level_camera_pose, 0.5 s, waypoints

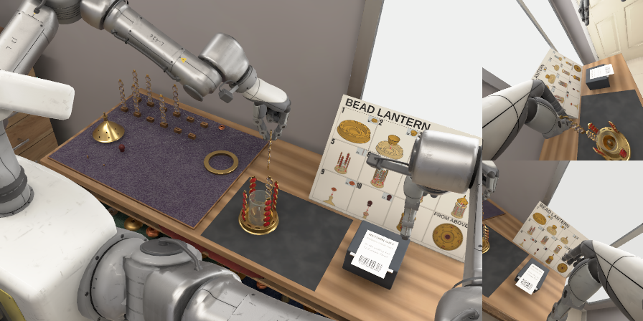R 318 618 567, 0 100 -1, 50 1 86, 104, tips 9 -10 133, 25 112 135, 6 113 135, -11 113 131. L 81 681 855, 3 100 0, -100 3 -4, 0, tips 17 -42 134, 18 -58 135, 7 -49 68, -11 -47 60. Base. Camera 939, 1 67 75, 100 -2 0
R579654392500600499550501586104t500500500i500500500m500500500r500500500 L520670464503600500400503496000t500500500i500500500m500500500r500500500 B500500500

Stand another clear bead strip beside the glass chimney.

R579654392500600500550501586104 L527690453503600500400503506000t502476490i505523489
